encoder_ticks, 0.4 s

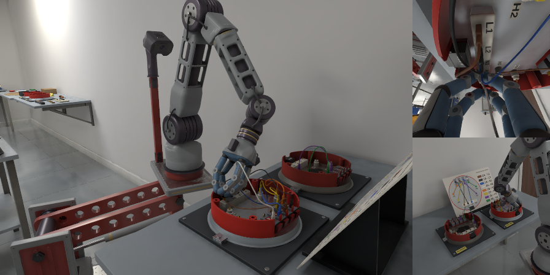R joints 71 14 131 -55 49 41, 302 -427 75, -57 -23 -79, 37 -93 1, 0, tips 18 -12 145, 18 2 145, -18 6 148, -18 -4 148. Torso joints 285. Base. Camera 22 -1037 414, 34 90 -27, 93 -36 -2
2851,2208,3538,1418,2601,2513,0,18,-12,145,18,2,145,-18,6,148,-18,-4,148,285,0,0,2048

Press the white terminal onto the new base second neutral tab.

2850,2208,3538,1418,2602,2513,6,19,-17,146,18,6,145,-18,-12,138,-18,13,138,285,0,0,2048
